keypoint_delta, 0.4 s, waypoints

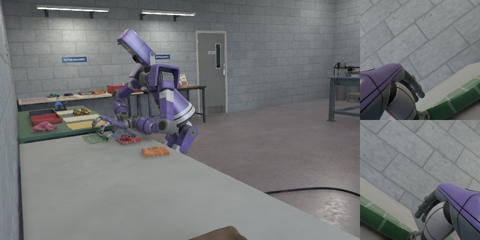R -616 412 2052, -65 67 -36, -59 -74 -32, 26, tips 15 26 125, 21 67 126, 4 68 125, -13 68 121. L -516 413 1873, -65 67 -36, 59 74 32, 26, tips 15 -26 124, 21 -67 125, 4 -67 125, -13 -68 121. Base. Camera 1257, -1 18 98, 100 5 0

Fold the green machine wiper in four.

R531493522502499496508507497t500499500i500501500m500501500r500502500 L536492515499499500504506502t500500500i499499500r500499500
